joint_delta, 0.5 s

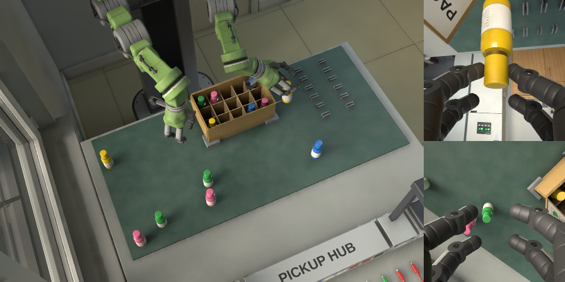R joints -7 15 66 36 109 160 -17, 583 -134 307, 0 -1 -100, -69 73 0, 31, tips 19 -23 146, 18 23 147, -18 23 147, -18 -23 147. L joints -14 -7 50 69 82 131 116, 535 277 252, 19 73 -66, -97 25 -1, 18, tips 19 19 147, 18 -16 147, -18 -24 147, -18 24 147. Torso joints 817. Base. Camera 1333 -285 1647, -45 15 -88, 39 92 -4

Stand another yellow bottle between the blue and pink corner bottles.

R500501498501501499501501t500500500i500500499m500500500r500501500 L398380660404223822423485t500491497i500512496m500500500r500500500
